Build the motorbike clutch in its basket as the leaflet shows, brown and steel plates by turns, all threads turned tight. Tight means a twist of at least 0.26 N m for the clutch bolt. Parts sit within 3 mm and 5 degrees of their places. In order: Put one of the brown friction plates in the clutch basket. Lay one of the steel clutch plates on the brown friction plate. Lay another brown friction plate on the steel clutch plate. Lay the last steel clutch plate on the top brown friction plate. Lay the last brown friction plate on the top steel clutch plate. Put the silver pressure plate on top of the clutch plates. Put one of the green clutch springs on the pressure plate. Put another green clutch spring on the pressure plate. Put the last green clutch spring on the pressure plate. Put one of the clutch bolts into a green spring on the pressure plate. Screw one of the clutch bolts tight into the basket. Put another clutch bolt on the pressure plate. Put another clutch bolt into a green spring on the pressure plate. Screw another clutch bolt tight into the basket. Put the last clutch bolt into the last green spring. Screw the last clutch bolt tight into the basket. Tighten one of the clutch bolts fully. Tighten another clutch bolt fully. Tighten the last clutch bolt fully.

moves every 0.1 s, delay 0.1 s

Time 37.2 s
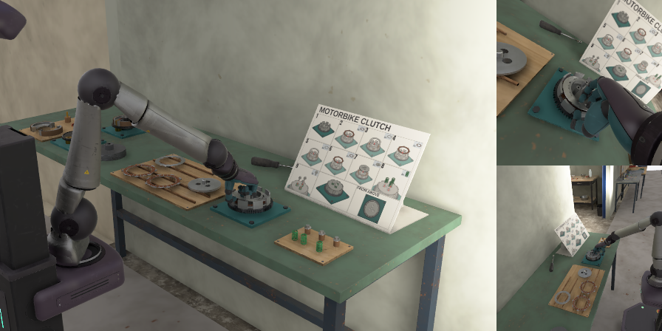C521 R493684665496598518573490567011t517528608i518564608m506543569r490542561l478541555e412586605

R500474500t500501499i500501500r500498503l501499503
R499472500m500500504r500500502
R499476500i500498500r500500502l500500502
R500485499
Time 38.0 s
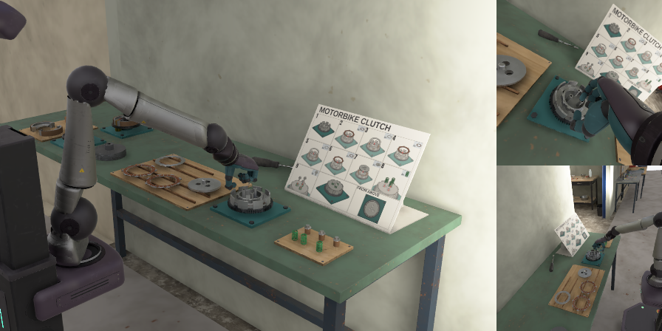C521 R494673665496598518573490567012t517528606i517566608m506543574r490540566l479539560e405584605

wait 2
Rt500497504i500504506m500500504
Rt501487514i499515515m499505523
Rt500474518i501530517m498528544
Rt500469513i503533509m498552544
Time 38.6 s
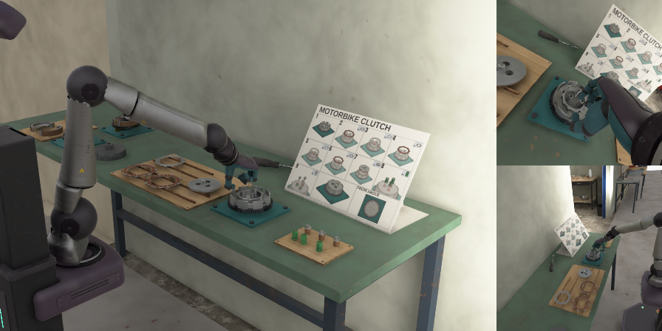C521 R494673665496598518573490567025t518520616i516577619m506544589r490540566l479539560e405584605

Rt498474504i506522502m499552527
Rt498485499i506509499m503538508
Rt498493498i504503499m502518500
Ri502501500
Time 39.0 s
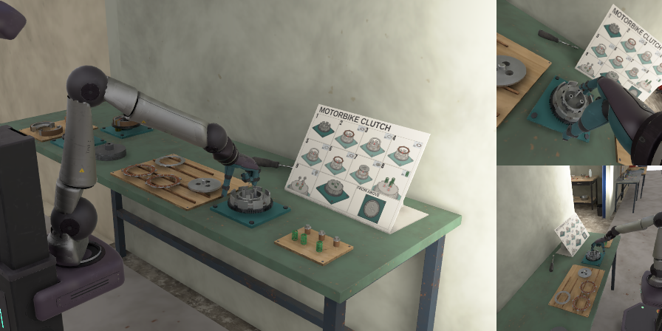C521 R494673665496598518573490567096t516490624i523605625m505602626r490540566l479539560e405584605

R499501500500499500500t499507501i501494501m500494500
R494501504500495499500t500515501i500488500m500488500
R488502510499490499500t500515501i500487500m500488500
R477503519498480498500t500511500i500490500m500488500
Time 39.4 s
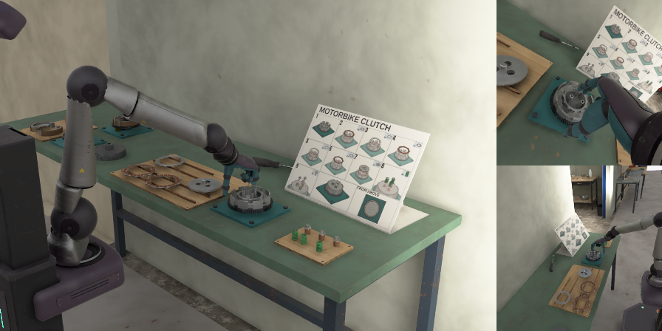C521 R493673666496598518572490569081t515499625i524595626m506596625r490540566l479539560e405584605

R469504528498472497500t500511500i500488500m500488500
R461505534498464496500t500513500i500488500m500488500
R457505537498461496500t500512500i500489500m500488500
R455506538497460496500t500510500i500488500m500488500
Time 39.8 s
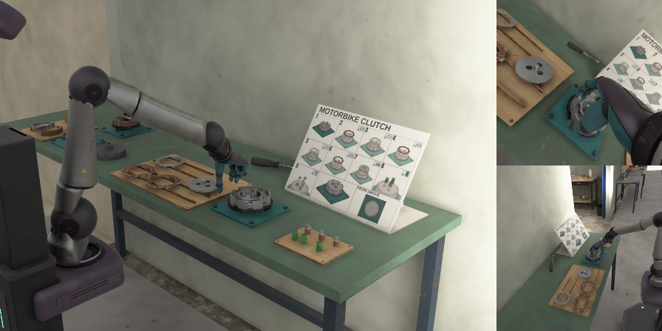C521 R483674674495599514547490588053t515514625i524580625m506582625r490540566l479539560e407584605

R455505539497460496500t500509500i500489500m500488500
R455505539497460496500t500500499i500499500m500499500
R455505539498459496500t500506499i500497499m500497499r500500499l500500499
R455505539498459496500t500503500i500497500m500497500r499500500l501500500
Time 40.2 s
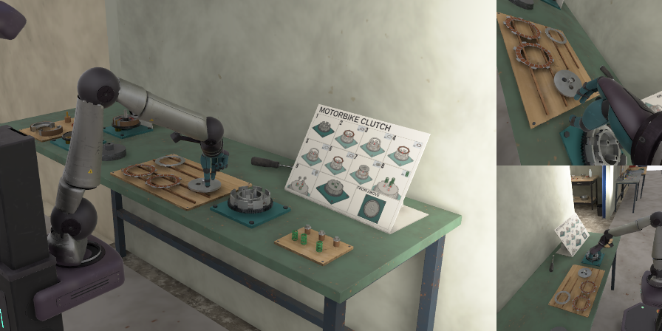C521 R468675687495600508503492600036t515521624i524572626m506572625r490540566l479539560e411586607

R455505539498459496500t500503500i500496500
R455506539497460496500t500499500i500501500m501500500r500500501
R455506538497461496500t500506499i500498499m500497499r500500499l500500499
R457508536498464497500t500502500i500499500m500499500r500500501l499500500
